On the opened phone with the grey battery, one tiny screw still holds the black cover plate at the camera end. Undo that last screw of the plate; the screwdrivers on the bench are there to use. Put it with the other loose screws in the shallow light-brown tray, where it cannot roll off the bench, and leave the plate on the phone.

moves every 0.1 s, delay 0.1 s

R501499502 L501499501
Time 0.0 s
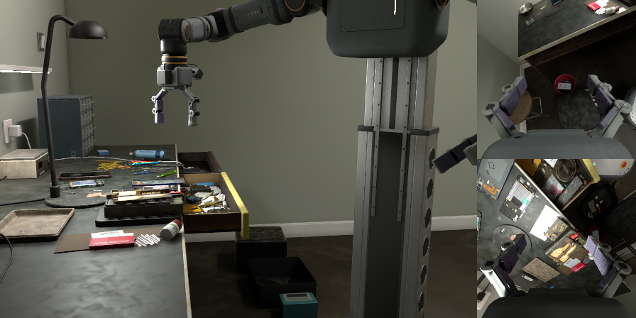C510 R461531551500600500580500440106e485462628 L575531412416553490507529596106e669500484

R501496502e500499500 L501497501
R501490502e500493500 L501491501e499493500
R501482501e500484500 L501482501e499484500
R501473502e498469500 L501473501e500477499
R501468502e496458499 L501468501e500473498
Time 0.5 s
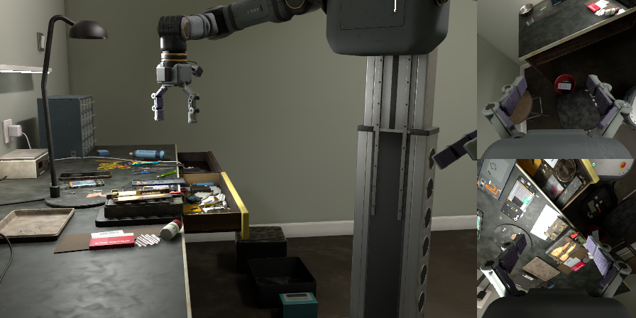C510 R461529551500600500580500440106e485459628 L575528412416553490507529596106e670498484

R501468502e496458499 L501469501e500473498
R502472502e498467499 L501472500e499475499
R502474502e500474500 L501474500e498476500
R501475502e501478501 L501475500e498476500
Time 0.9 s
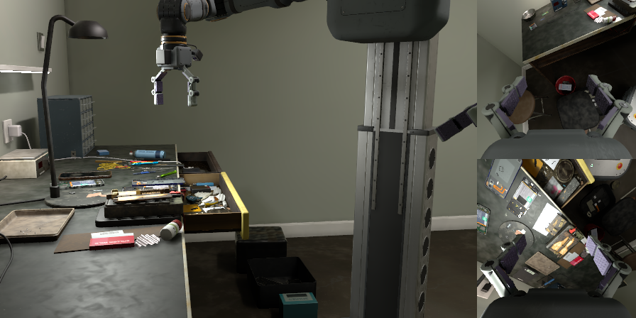C510 R461518551500600500580500440106e484445627 L575517412416553490507529596106e670488484

R501475502e501479500 L501475501e498476500
R501475502e501481501 L501476501e498477500
R501479502e504492501 L501479501e497478501
R501486502e505502501 L501487501e496485502
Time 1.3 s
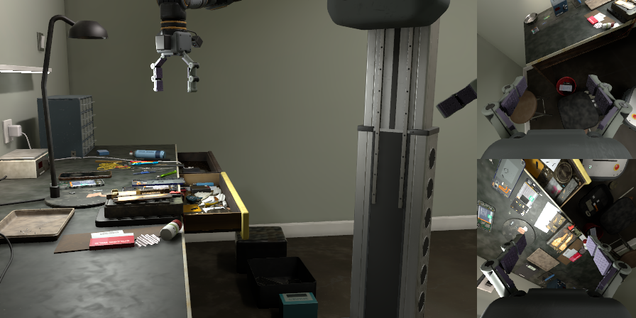C510 R461510551500600500580500440106e484437627 L575509411416553490507529596106e670479484

hold
hold
hold
hold
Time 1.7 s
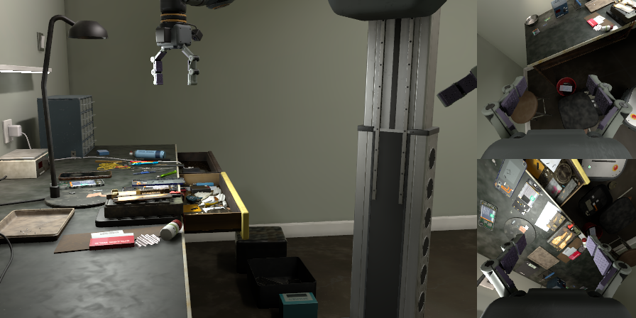C510 R461507551500600500580500440106e485437628 L575506412416553490507529596106e669475484

hold
R504510504498497496490 L501498501
R507523507495495491480
R509539512491492486500
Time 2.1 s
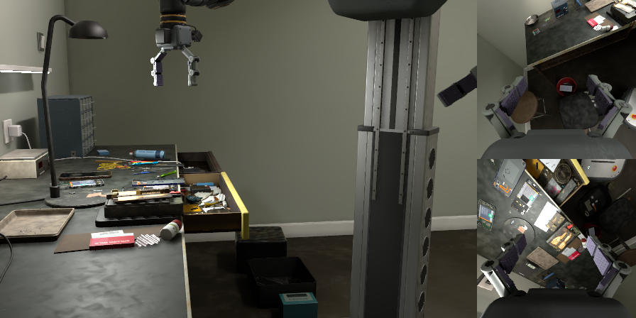C510 R462510551505600498582495443100e485437628 L575506411416553490507529596106e669475484

R508547516488492485476
R503555522484493486500
R496557530482495490490
R488555539483497496500
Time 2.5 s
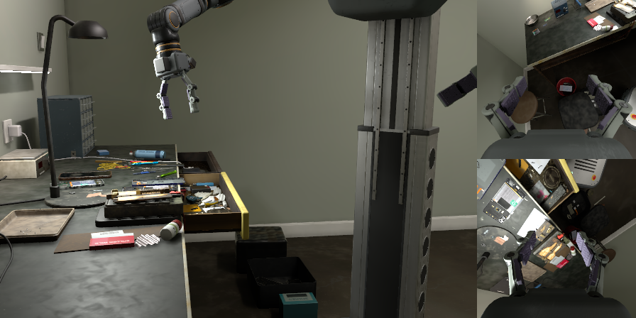C510 R464526557521597485584474452075e486436630 L575506411416553490507529596106e669475484

R482551545485499502485
R478545550489501506500
R476540555492502509485
R475534559495502511500
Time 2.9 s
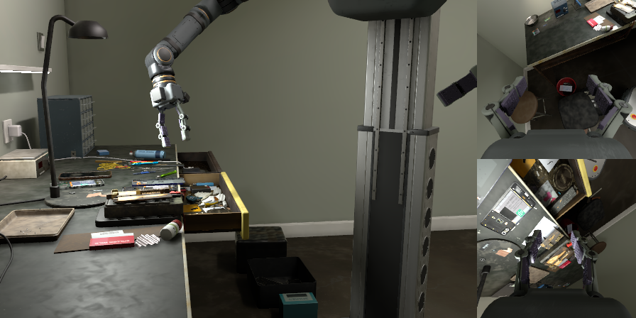C510 R457544572521593468584467458055e490439634 L575505412416553490507529596106e669475484

R475530562497502513486
R477526564500502513500
R479524566502502513489
R483521568503502513500
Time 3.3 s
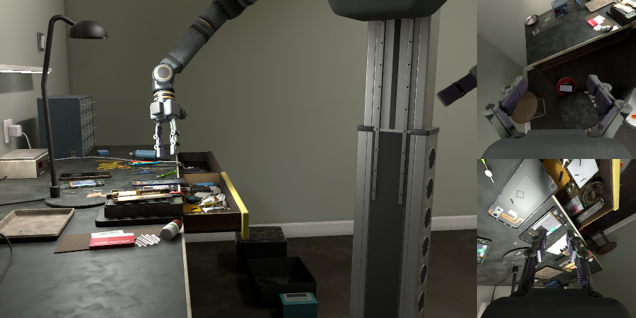C510 R447557597505593465587479456032e496443638 L575506412416553490507529596106e669475484

R486519569504501513500
R491516569505501512500
R496515567505501510500
R502514560503501508500
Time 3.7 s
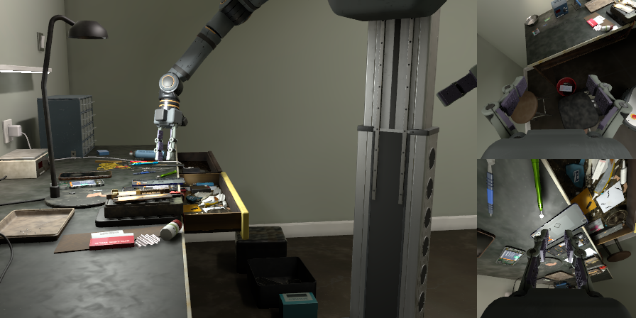C510 R443562619492595468589492454030e500446641 L575505412416553490507529596106e669475484

R506514550502500507500
R510512536
R511511525500500503500
R508506513
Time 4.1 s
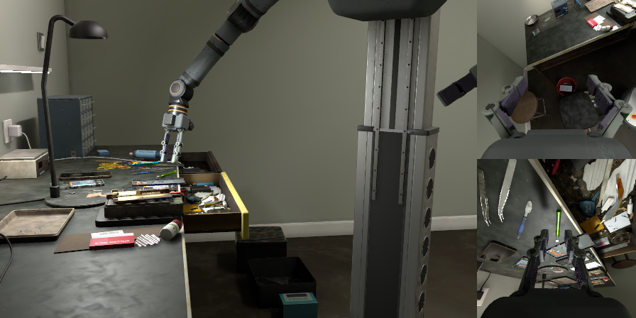C510 R445568636485594470589500454030e506452643 L575505412416553490507529596106e669475484

R505503505499500501500
hold
hold
hold
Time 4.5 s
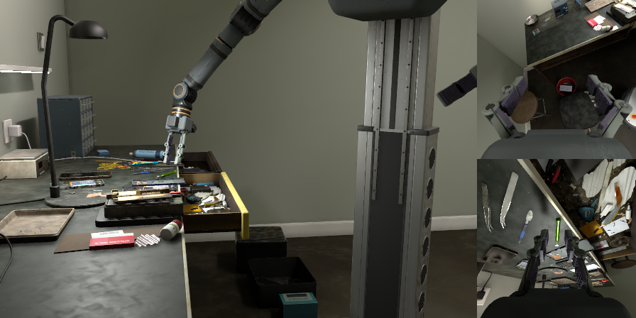C510 R446569638484594469589500454030e508454643 L575506412416553490507529596106e669475484

hold
hold
R501498501
hold
R501498501
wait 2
R501502499500500500497
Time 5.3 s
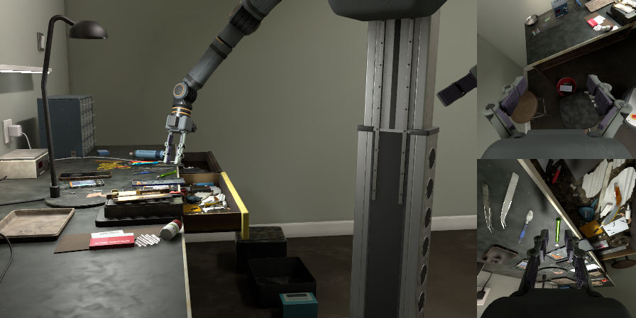C510 R446569638484594470589500454030e507454643 L575506412416553490507529596106e669475484

R501506498
R501511497500501500500
R501514497500501500491
R500514497
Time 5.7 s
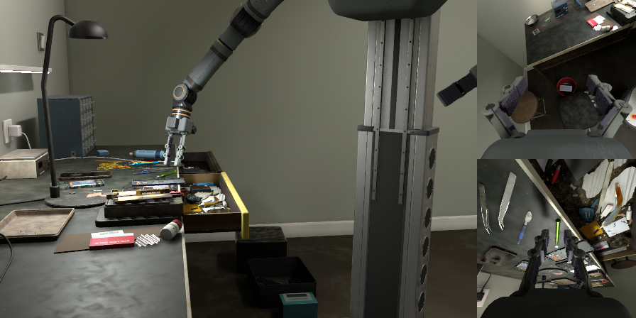C510 R446571638484594469589500454027e508457642 L575506412416553490507529596106e669475484

R501513498500501500497
R501510499
R501508500
hold
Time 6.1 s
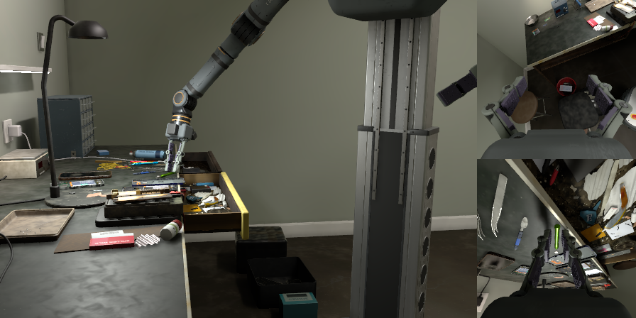C510 R446576637484594470588500453019e509463637 L575505412416553490507529596106e669475484

hold
hold
R501502501500500500490
R501502501500500500490
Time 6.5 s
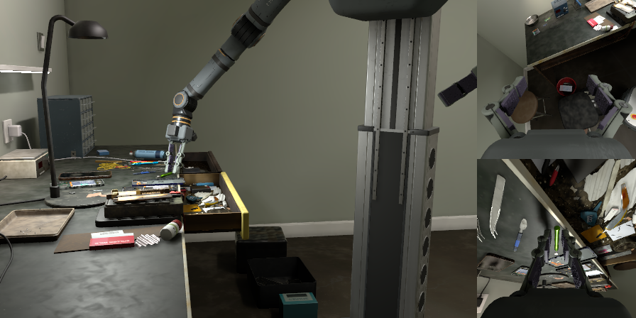C510 R446576637484594470588500453019e509465636 L575506411416553490507529596106e669475484

R501502501500500500491
R501501500500500500488
hold
hold
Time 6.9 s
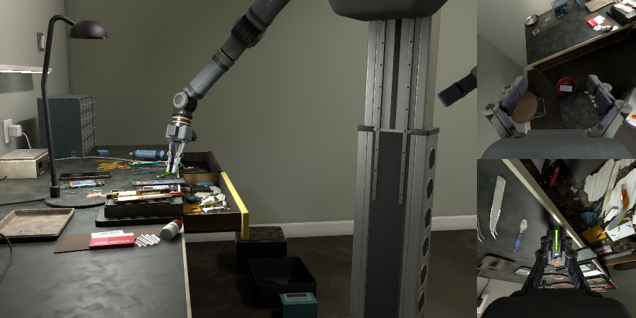C510 R446577637484594470588500453010e509465636 L575506411416553490507529596106e669475484

hold
hold
hold
hold
R500494499 L498504506497503500500
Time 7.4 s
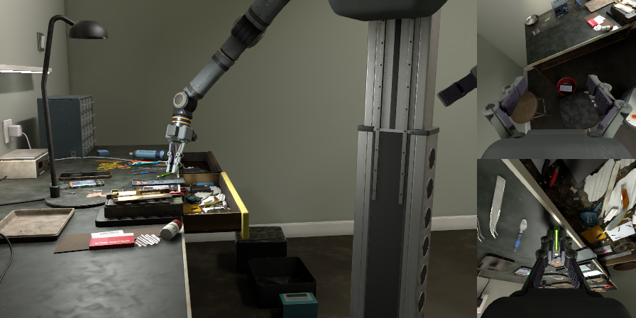C510 R446577637484594470588500453009e509465637 L575506411416553490507529596106e669475484

R500485497 L496509511495506500500
R498474490501500500500 L494513516493509499500
R497469480 L493514517492511499500
R495470463503499498500 L492516520490512500500
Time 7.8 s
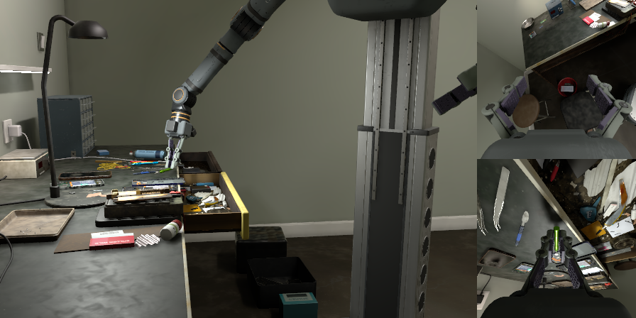C510 R446571635484594471588501453009e508459641 L573509415416553493514534593106e668477486

R492473449504499497500 L490519522489514500494
R491475437505499496500 L489522525488515500500
R492476432505500496500 L488522527487517501487
R499477429503500495500 L487522531486517502500
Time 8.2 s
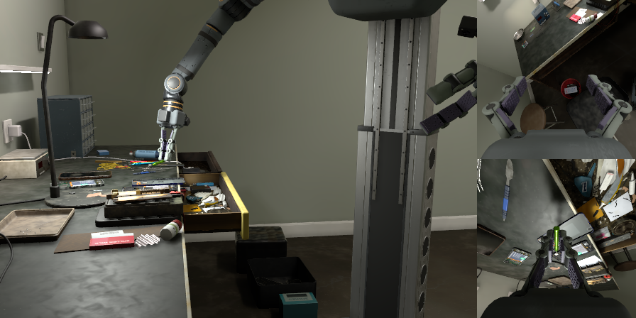C510 R443562617487596476589500454009e499443641 L569516423415553500529547583103e664482489

R507477429502501495500 L486522534485518502487
R517478430499501494500 L485521535484518503500
R525480431498501494500 L484521535484519504489
R531482432496500494500 L483520535485519505500
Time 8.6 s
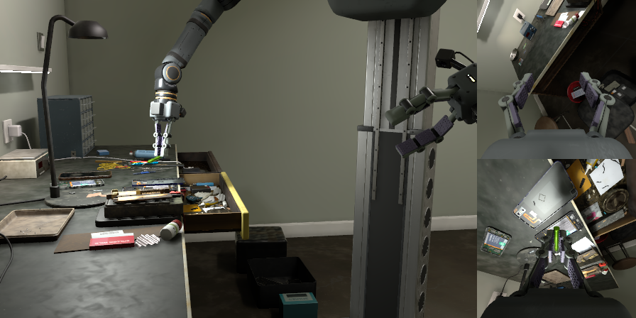C510 R445555592493597479588496453009e491436635 L563524435414551509544562565084e659487495

R535484433496500494500 L482520536485519505489
R540486436495500494500 L482518537485518505500
R544488438495501494500 L481516537485517506490
R548490440495501495500 L480515537486516507500
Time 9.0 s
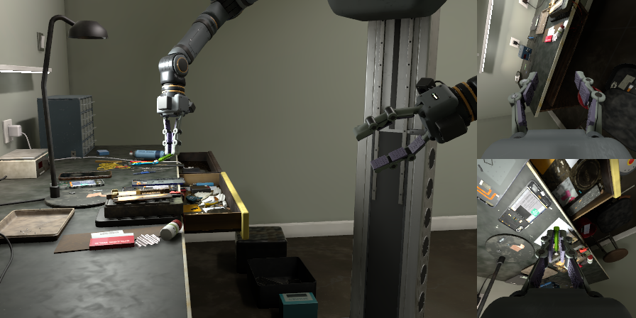C510 R458549568500597475588487453009e494443636 L556531447415548519552575541068e652492502

R550491441494500495500 L480515536486516508490
R552493443494500496500 L479514536486516508500
R554494444494500496500 L478512536487515508490
R555494445494500496500 L477510536488514508500
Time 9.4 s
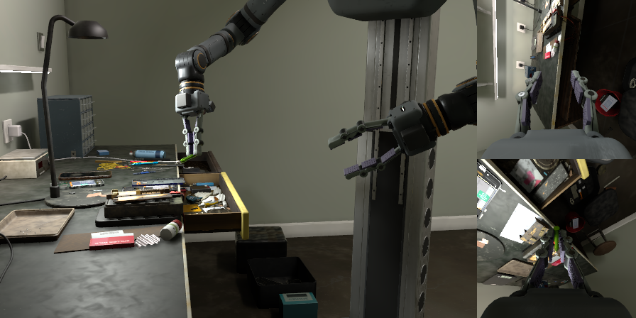C510 R475547548506595469586480454009e505463635 L549537460415544528550585517053e644495509

R556494446494500495500 L477509535489513508490
R557495447494500495500 L477508533489512507500
R558496448494500495500 L477507531491510507492
R558496449494500496500 L478506528492509506500
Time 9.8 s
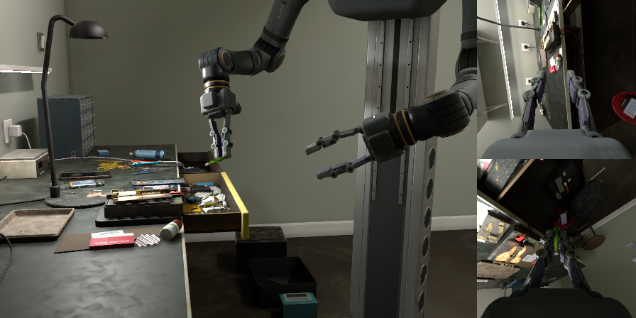C510 R495545529510592462585472455009e524484624 L540540472416541535543590497038e635497516

R556496451494500496500 L479505526494507505500
R551496456495500497500 L481505523495506504500
R544497461496500497500 L482504520496505503500
R535497469496500497500 L484503516497504503500
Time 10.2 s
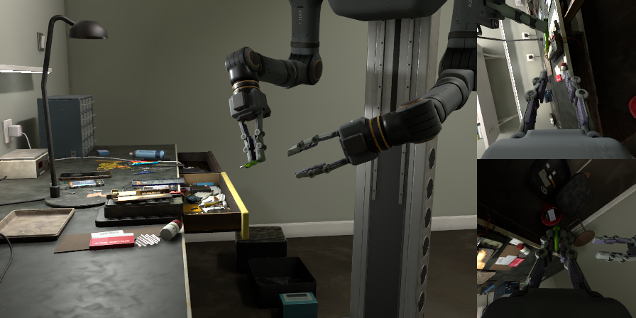C510 R513544512514589456584466457009e550495605 L532543481416538539536592487034e628497520

R527498477 L486502513498503502500
R516498487 L489502511
R508498495499500499500 L490501510
R502499500 L494501507500501500500
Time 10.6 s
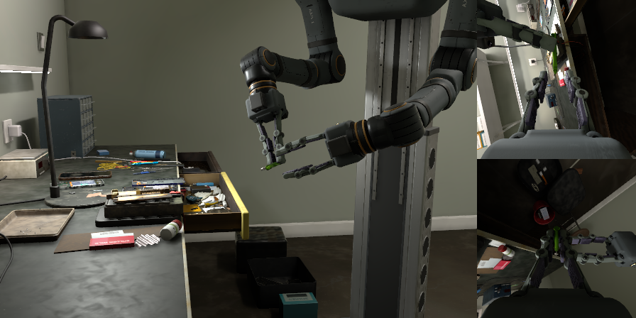C510 R522544504516587454583463458009e564495593 L527544486417537541533593483034e623496522

hold
L500499501
hold
hold
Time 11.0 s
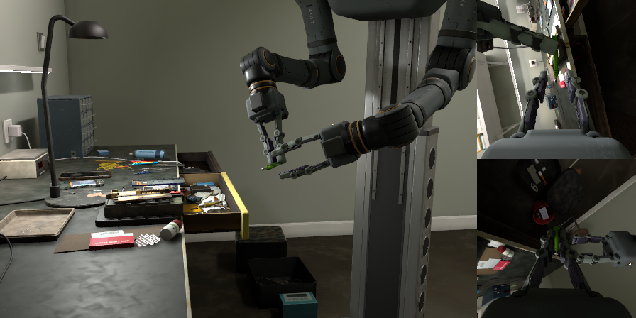C510 R522544504517587454583462459009e564495593 L526544487417537542533593483034e621496523

hold
hold
L501499501
R500500502 L501498501
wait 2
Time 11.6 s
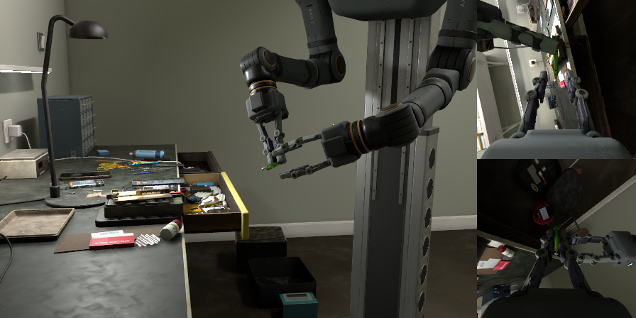C510 R522544504517587454583462459009e564495593 L526544487417537542533593483034e622496523

L501499501
hold
R501499500
L497501502
L491504505
L485506508499500500494
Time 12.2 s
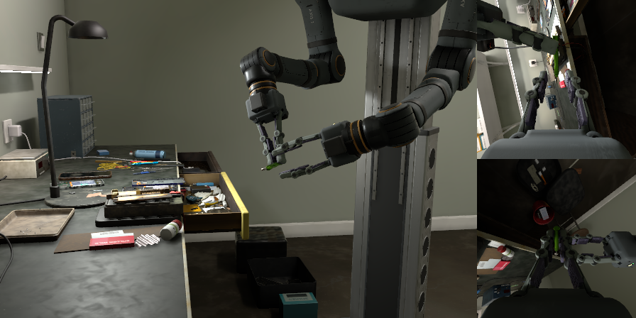C510 R522544504517587454583462459009e564495593 L525544487417537542533593483034e622496523

L485506508
L490504507
hold
L500500501
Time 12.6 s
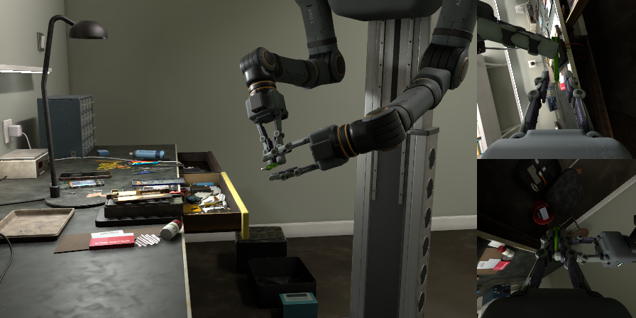C510 R522544504517587454583462459009e564495593 L520546490417538542533593483028e618495523

hold
hold
hold
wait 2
R499505497500500501500 L498505497501499500500
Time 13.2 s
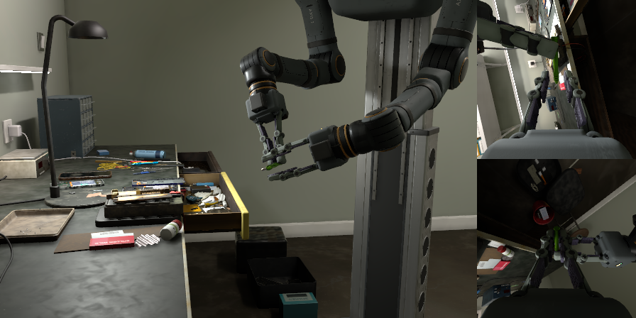C510 R522544504517587454583462459009e564495593 L520546490417538542533593483028e617495523

R498511493 L496512494
R497515490 L493517492
R497514490 L493516493500500500494
R498509494 L495511496
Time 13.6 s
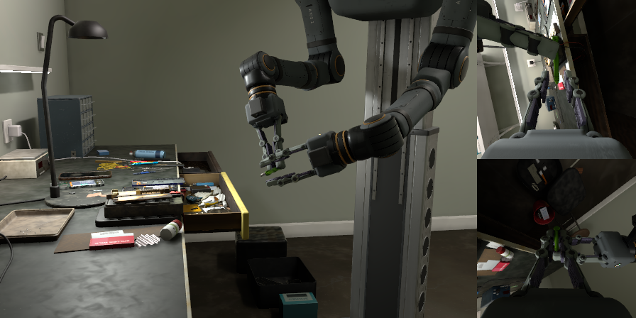C510 R521547502516587454583463459009e563495591 L519550488417537541533593484028e616495519

L497505500500500500472
hold
hold
hold
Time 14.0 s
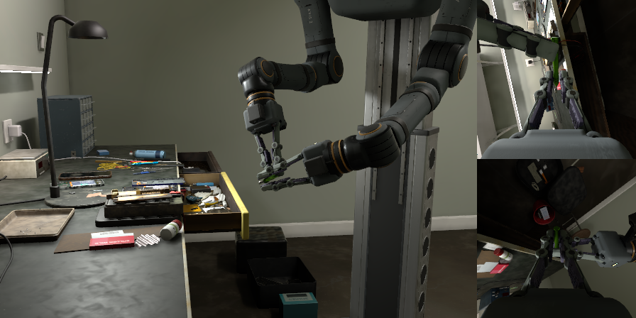C510 R521550500516587454583463459009e562495590 L517553487417537541533593484009e614494516

R501499500500500500515
hold
hold
hold
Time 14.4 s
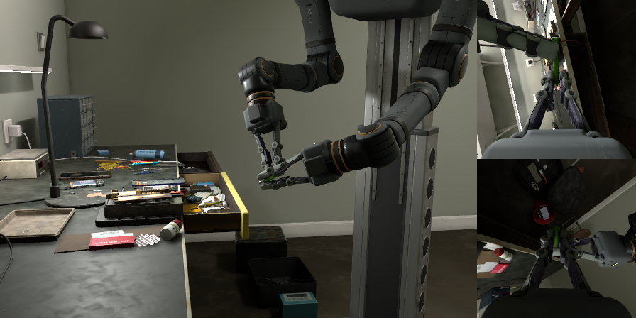C510 R521550500516587454583463459009e562495590 L517553487417537542533593484008e614494516

hold
hold
R500499501 L501499500502499499500
R499494504 L501499500512494494500
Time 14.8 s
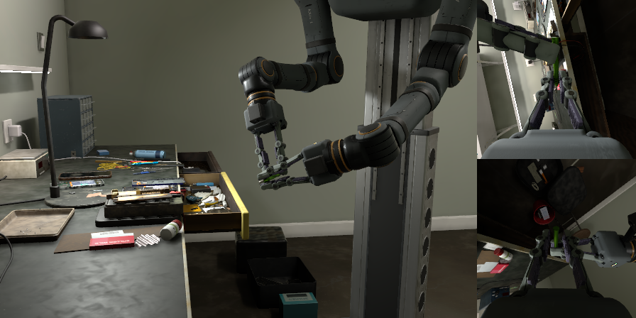C510 R521550500516587454583463459024e562495590 L517553487417537541533593484008e614494516

R498488506 L501499500524489487500
R495479507 L501499501536484482500
R491473503 L500499501542481479500
R486472495 L500499501545479477500
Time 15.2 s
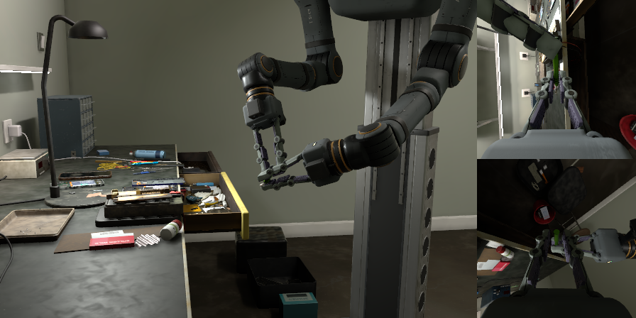C510 R520546502516587454583463459024e562495592 L517553487417538541545589510008e614494517

R483476487 L500499500546479477500
R485487483 L501499500543481478500
R490497483 L501499500538483482500
R496501488 L501499501525489488500
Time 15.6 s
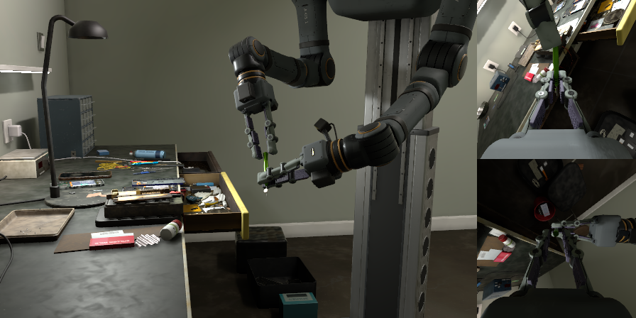C510 R515538498516587454583463459024e555496588 L517553487417538541556553564008e614494516

hold
hold
hold
L501499501500500500500
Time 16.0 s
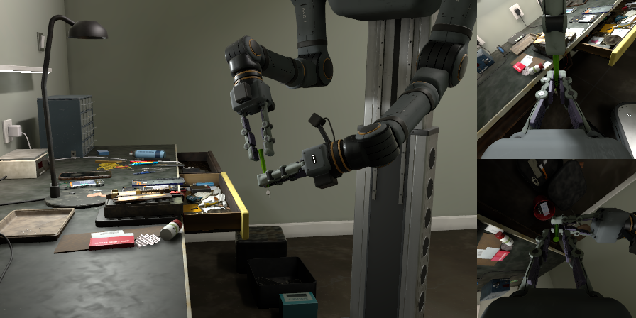C510 R513539495516587454583463459024e554497585 L517553487417537541553532579008e614494516

R501500500 L501499500
hold
hold
hold
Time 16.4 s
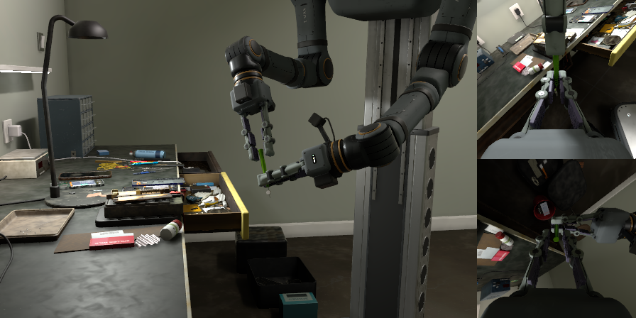C510 R513539495516587454583463459024e554497585 L517553487417537541553531579008e614494516

R501499501500500500476
hold
hold
hold
hold
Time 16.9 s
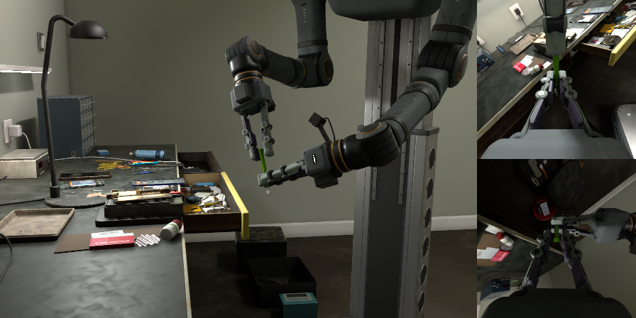C510 R513539495516587454583463459011e554497585 L517553487417537541553531579008e614494516

hold
hold
hold
L501499501500500500524
hold
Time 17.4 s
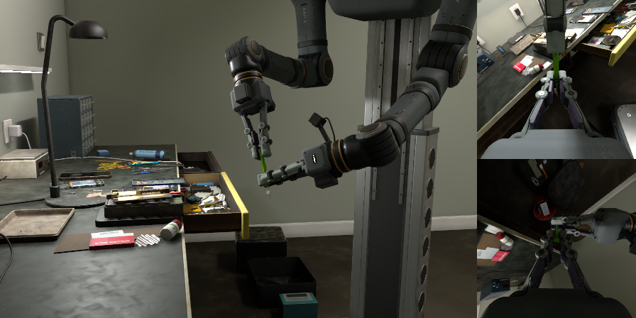C510 R513539495516587454583463459009e554497585 L517553487417537541553531579008e614494516

hold
hold
hold
hold
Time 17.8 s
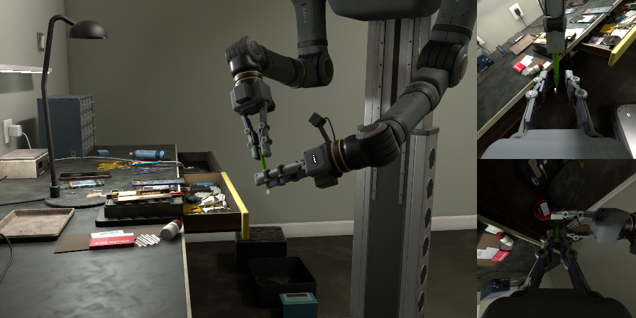C510 R513539495516587454583463459009e554497585 L517553487417537541553531579032e614494516

R496498504501501500500 L505497498
R489496511502502500500 L514493494
R479493519505510497500 L525488488
R470491527508525490500 L534484484
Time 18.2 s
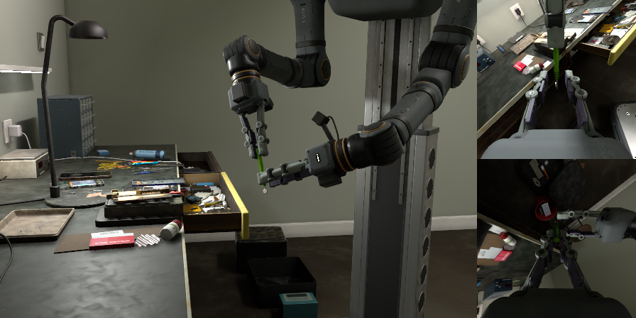C510 R511538497515588455582463457009e553497586 L520552485417537541553531579032e615494517

R461490535511538484500 L540481481
R454489542513546482500 L543480480
R449491547514548483500 L544480479
R447492550515549484500 L543480479
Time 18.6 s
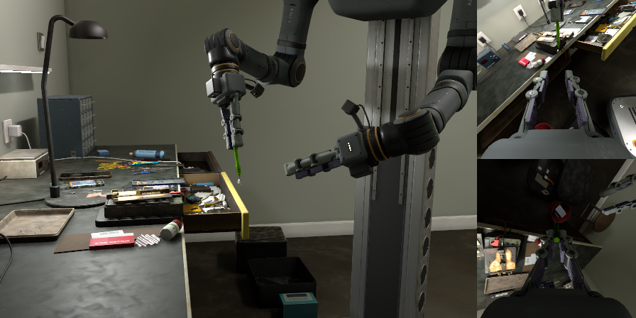C510 R497535509513591461548460422009e536496597 L534546479417538541553531579032e625496517

R447496551515549485500 L541481480
R448498552515550487500 L537483483
R449501553514551489500 L531486486
R450503554514551490500 L524489489
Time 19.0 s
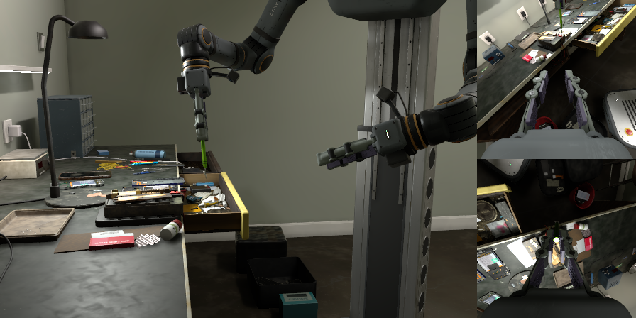C510 R478534527509595472487473405009e514485613 L547539472417538541553531579032e638496513

R451505556513551491500 L516492493
R452506557512551493500
R454506558512552494500 L503498499
R456506558511552495500
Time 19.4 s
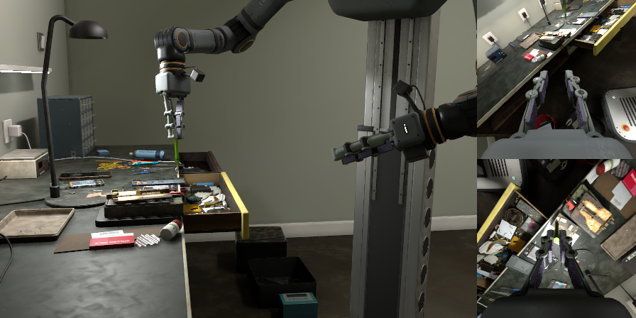C510 R460536546505598482431491429009e501469624 L552537469417537541553531579032e644495511

R457507559510552496500
R458507560509552498500
R460508559508552499500
R463509557508552500500
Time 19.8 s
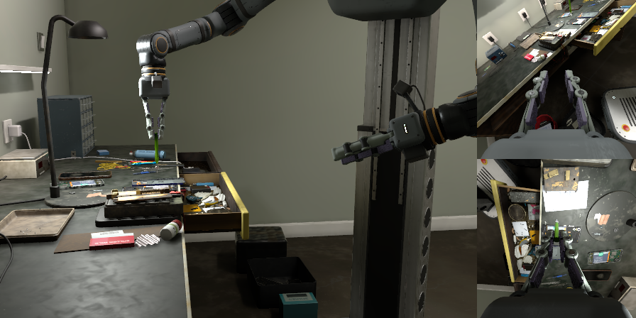C510 R444539567503600492401501484009e494456629 L552537469417537541553531579032e644495511

R468513550507551500500
R475518540505551500500
R484522527504545501500
R492521514502535501500
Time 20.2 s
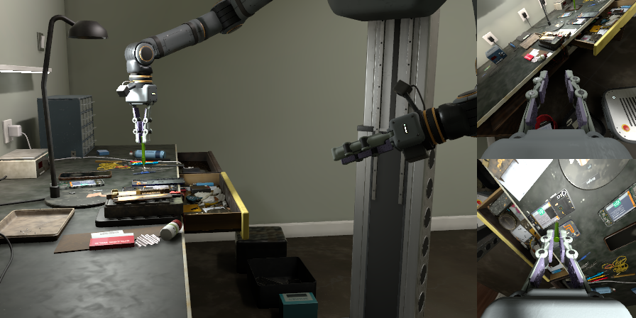C510 R433544584501600498411501546009e493455629 L552537469417537541553531579032e644495511

R498516505502522501500
R501508501
hold
R502499500500501500500
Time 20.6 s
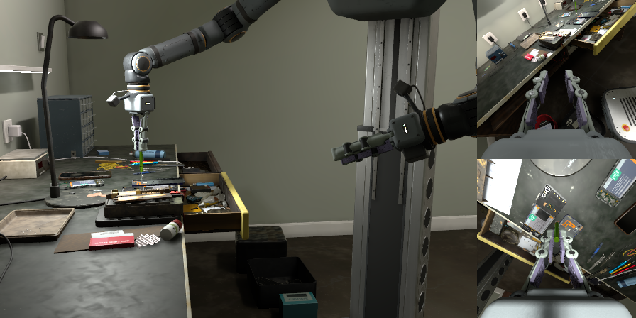C510 R431550587500600501426499567009e495461626 L552537469417537541553531579032e644495511

hold
hold
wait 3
R502498499 L502500500
hold
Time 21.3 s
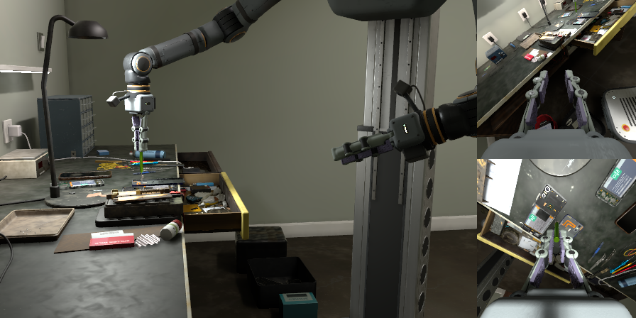C510 R431550587500600500426500568009e495461626 L552537469417537541553531579032e644495511

hold
R501498500
hold
L501499500
hold
R502501498
R502503495
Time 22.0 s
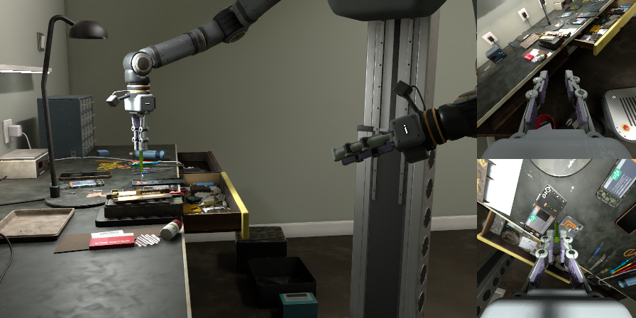C510 R431550586500600500426500568009e495462625 L552537469417537541553531579032e644495511

R502505495
R501504497
R502504499
R501503500500500501500
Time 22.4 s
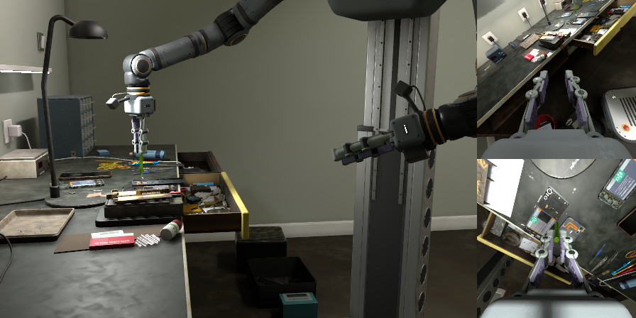C510 R431551585500600500426500568009e496464624 L552537469417537541553531579032e644495511

R502502501
R501501501
hold
R501499500
